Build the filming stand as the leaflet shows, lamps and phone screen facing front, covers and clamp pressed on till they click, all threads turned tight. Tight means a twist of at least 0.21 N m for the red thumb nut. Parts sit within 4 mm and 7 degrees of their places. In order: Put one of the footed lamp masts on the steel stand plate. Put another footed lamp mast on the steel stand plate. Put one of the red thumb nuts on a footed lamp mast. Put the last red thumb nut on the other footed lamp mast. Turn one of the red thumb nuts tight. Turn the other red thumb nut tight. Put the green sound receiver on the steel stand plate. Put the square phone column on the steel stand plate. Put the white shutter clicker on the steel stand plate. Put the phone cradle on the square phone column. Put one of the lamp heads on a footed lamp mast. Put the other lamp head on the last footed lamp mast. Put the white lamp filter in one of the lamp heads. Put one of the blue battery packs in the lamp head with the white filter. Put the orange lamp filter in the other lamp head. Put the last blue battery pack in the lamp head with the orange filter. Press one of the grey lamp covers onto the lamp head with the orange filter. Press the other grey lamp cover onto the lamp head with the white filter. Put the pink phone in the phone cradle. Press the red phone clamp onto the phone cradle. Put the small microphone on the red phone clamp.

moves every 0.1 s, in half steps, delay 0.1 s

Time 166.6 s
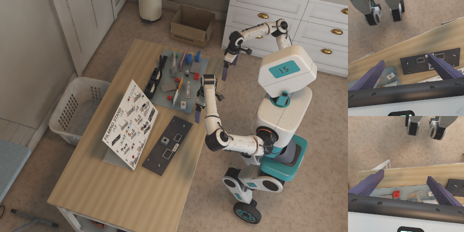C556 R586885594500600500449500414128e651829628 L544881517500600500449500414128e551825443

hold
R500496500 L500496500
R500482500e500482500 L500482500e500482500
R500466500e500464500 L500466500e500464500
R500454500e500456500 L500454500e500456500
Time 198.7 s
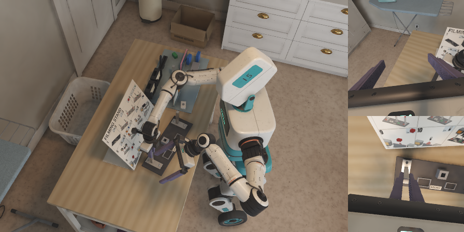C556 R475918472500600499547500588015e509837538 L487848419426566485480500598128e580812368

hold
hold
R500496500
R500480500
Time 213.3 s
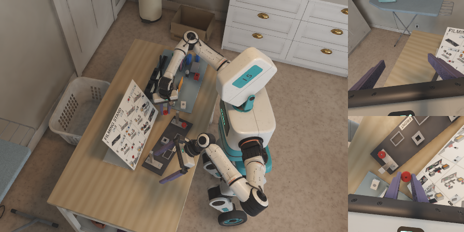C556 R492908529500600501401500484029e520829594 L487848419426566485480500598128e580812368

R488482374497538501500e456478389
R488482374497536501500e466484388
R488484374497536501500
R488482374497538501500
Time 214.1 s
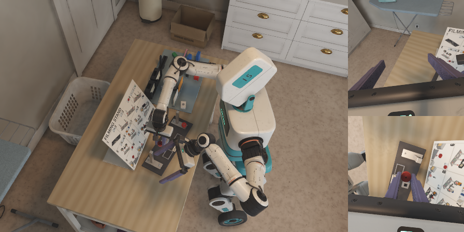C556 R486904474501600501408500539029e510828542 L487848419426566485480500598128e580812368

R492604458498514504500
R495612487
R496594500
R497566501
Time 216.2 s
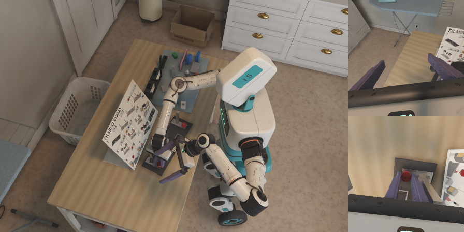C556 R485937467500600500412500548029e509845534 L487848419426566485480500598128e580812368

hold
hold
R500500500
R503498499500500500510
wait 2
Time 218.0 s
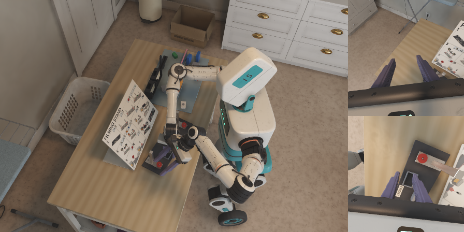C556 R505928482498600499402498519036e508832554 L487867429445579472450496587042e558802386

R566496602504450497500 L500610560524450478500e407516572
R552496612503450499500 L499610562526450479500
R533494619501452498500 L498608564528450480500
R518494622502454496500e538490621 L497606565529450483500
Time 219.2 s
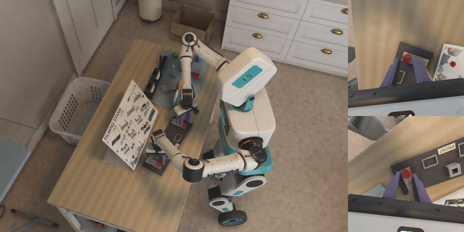C556 R521929532499600500415499447036e524831601 L485929466500600499400500498036e524833410

L500500500
hold
R499504502 L500502500
R499518502 L500516500500502500500
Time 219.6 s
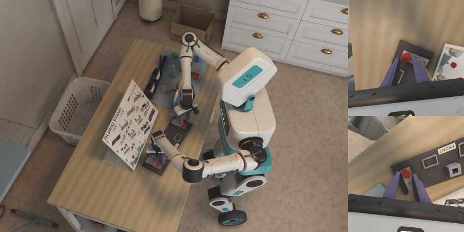C556 R521929533499600500415499447036e524831601 L485930466500600500400500497036e524833409

R497532501501500498500 L500530500
R497536501 L500534500e495514506
R497532501e495534502 L498530499e496512505
R500518500e498530508 L498518499502500501500e498506504
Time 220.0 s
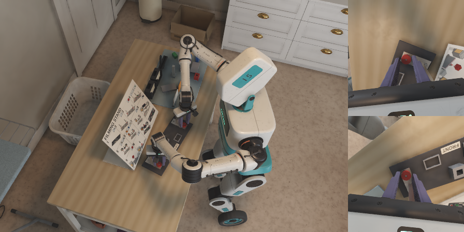C556 R520936533500600500415501447036e522836600 L485936466500600500400500498036e523836411

Re502512505 Le498504499
hold
R500500500500500500464 L502500501500500500464
hold
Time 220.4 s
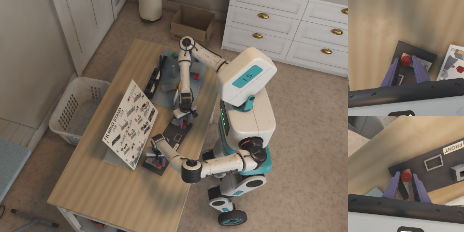C556 R520937533500600500415500447036e522838601 L485937466500600500400500498036e523837411

L500500500
hold
hold
hold
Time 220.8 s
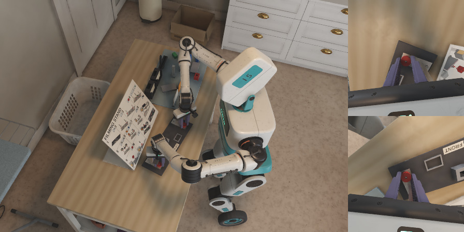C556 R520937533500600500415500447029e522838601 L485937466500600500400500498029e523837411

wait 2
R500500500500526500500 L500500500500544500500
R500500500500554500500 L500500500500588500500
R500500500500564500500 L500500500500602500500
R500500500500564500500e501502503 L500500500500604500500
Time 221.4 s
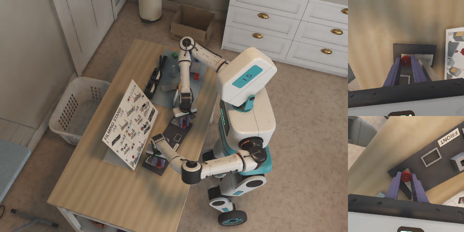C556 R520938533501600500403501477029e523840601 L485937466500600500412500548029e523839410

R501500498500564500500 L500500500500604500500
R501500498500564500500 L500500500500604500500
R501500498500562500500 L500500500500604500500
R501500498500562500500 L500500500500602500500
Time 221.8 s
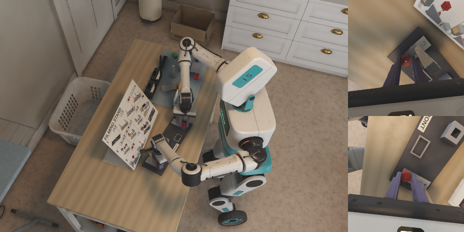C556 R521938533501600500403500525029e523841602 L485937466500600500473500596029e523841408

R500500500500564500500e502502501 L499500502500602500500e500500500
R498500499500564500500 L499500502500604500500
R498500499500564500500 L499500502500604500500
R498500499500564500500 L499500502502604501500
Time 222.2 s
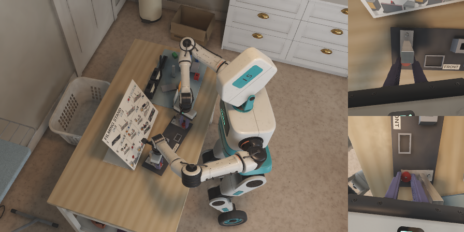C556 R521938533501600500427501568029e523842602 L485937466500600500549500587029e523842408

R498500499500564500500 L499500502502604501500
R498500499500564500500e500500500 L499500502500604500500
R498500499502562501500 L499500502500604500500
R498500499502562501500 L499500502502604501500
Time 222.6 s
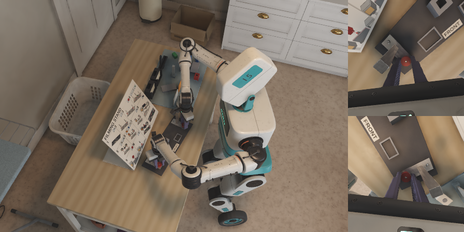C556 R521938533501600500466500594029e523843603 L485937466500600500596500526029e524844407

R498500499500564500500 L499500502502604501500
R498500499500564500500 L501500503500604500500e499502502
R498500499502564501500 L501500503500604500500
R497500501502564501500 L501500503502604501500
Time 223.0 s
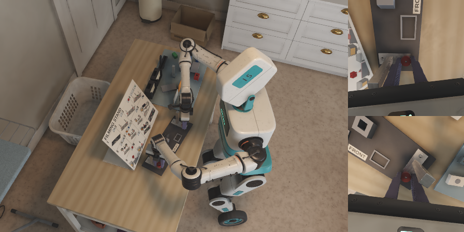C556 R521938532501600500515500599029e523845603 L485938466500600500586500450029e524845407

R497500501500564500500e501504498 L501500503502604501500
R497500501502564501500 L501500503500604500500
R497500501502564501500 L501500503500604500500
R497500501500564500500 L502500501500604500500
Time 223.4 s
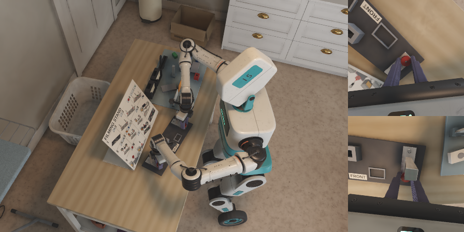C556 R521938532500600500560500580029e524846604 L485938466500600500525500403029e524847406

R497500501500564500500e500500500 L502500501500604500500e499500502
R497500501502562501500 L502500501500604500500
R497500501502562501500 L502500501500604500500
R497500501500560500500 L502500501500596500500
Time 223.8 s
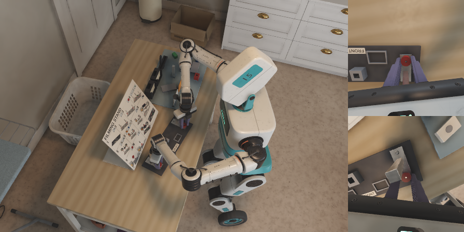C556 R521938532500600500590500544029e524847604 L485938466500600500449500414029e524847406

R499500502500538500500 L502500501500560500500
hold
hold
hold
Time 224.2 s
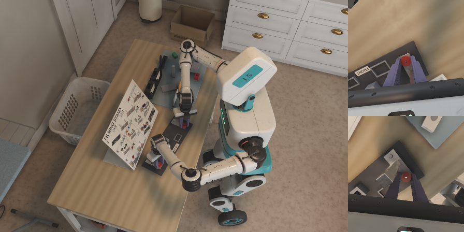C556 R521938532500600500596500528029e524848604 L485938466500600500428500431029e524847406

R499500502500500500510 L500500500500500500510
R499500502500500500507 L500500500500500500507
hold
hold
hold
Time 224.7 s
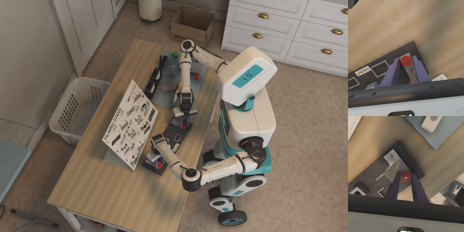C556 R520938532500600500596500528039e524848604 L485938467500600500428500431036e524848406

hold
R500500500500474500500 L501500498500474500500
R500500500500432500500 L501500498500432500500
R500500500500402500500e498500499 L500500500500402500500e499492502
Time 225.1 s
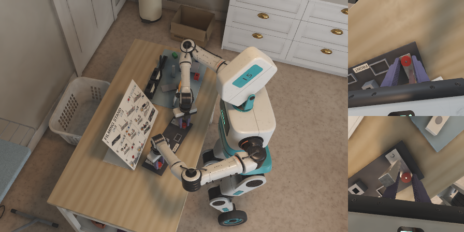C556 R520938532500600500587500550036e524848604 L485938466500600500447500416036e524848406

R500500500500394500500e495482491 L500500500500394500500
R500500500500392500500 L500498500500392500500
R500498500500392500500 L500500500501392498500
R502500501500392500500e497488496 L499500502501392498500e502492501
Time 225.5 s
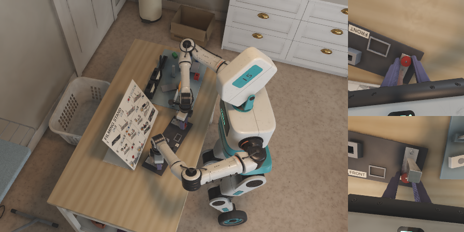C556 R520937532500600500523500597036e523845603 L485937466500600500525500403036e524847406

R500500500500392500500 L502500501500392500500
R500500500500392500500 L500498500500392500500
R500500500500392500500e498488499 L500500500500392500500
R500500500498392499500 L500502500500392500500
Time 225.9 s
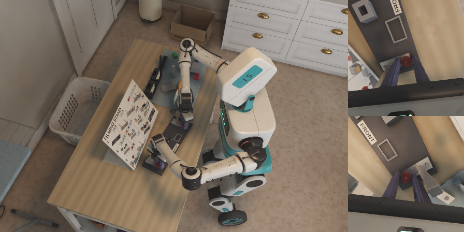C556 R520938533500600500444500583036e523843602 L485938466500600500588500453036e524845407

R500500500500392500500e497484496 L500500500500394500500
R500500500500394500500 L500500500500394500500
R500500500500394500500 L500500500500392500500
R500500500500392500500e499486497 L500500500500392500500e499486502
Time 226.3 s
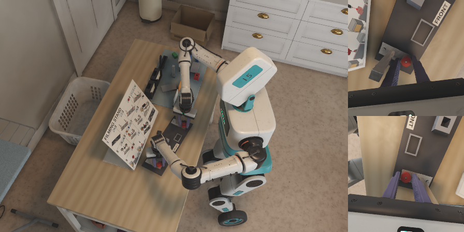C556 R520938533500600500401500516036e522840601 L485938466500600500595500532036e524844407

R500500500500392500500 L500500500500392500500
R500500500500392500500 L499500502500392500500
R500500500500392500500e499486497 L500500500500392500500
R500500500500392500500 L500498500500392500500
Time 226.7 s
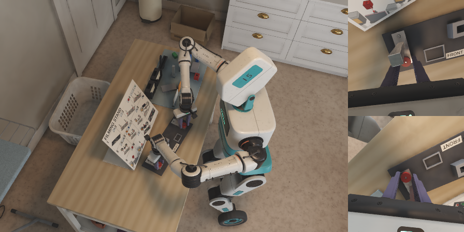C556 R520938533500600500422500438036e522838600 L485938466500600500540500591036e523842408

R500500500501392498500 L500500500500392500500
R500500500501392498500 L500500500500394500500
R500500500500392500500e501506503 L500500500500394500500
R500500500500394500500 L500500500500392500500e499486506
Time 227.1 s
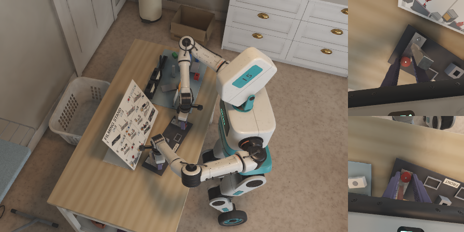C556 R520938532500600500493500400036e522837600 L485938466500600500461500592036e523841408

R500500500500394500500 L500500500500392500500
R500500500500392500500 L500500500500392500500
R500500500500392500500 L502500501500392500500
R500500500500392500500 L500500500498392499500
